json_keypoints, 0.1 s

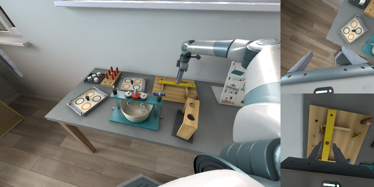R 637 -563 69, 0 0 -100, -83 56 0, 48. L 679 386 312, 0 0 -100, 0 -100 0, 128. Base. Head -22 44. Camera 132 -32 567, 66 -27 -70, -37 -93 0
{"right": {"points": [636.9, -563.1, 189.1, 664.9, -582.0, 69.0, 608.7, -543.8, 69.1]}, "left": {"points": [678.8, 386.1, 432.1, 678.7, 312.2, 312.0, 678.5, 460.2, 312.1]}, "base": [0.0, 0.0, 0.000], "head": [-0.384, 0.767]}

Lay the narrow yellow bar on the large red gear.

{"right": {"points": [636.8, -563.4, 186.2, 664.9, -582.3, 66.2, 608.7, -544.2, 66.3]}, "left": {"points": [679.0, 386.1, 432.0, 678.8, 312.1, 312.0, 678.6, 460.1, 312.0]}, "base": [-0.1, 0.0, 0.000], "head": [-0.381, 0.767]}
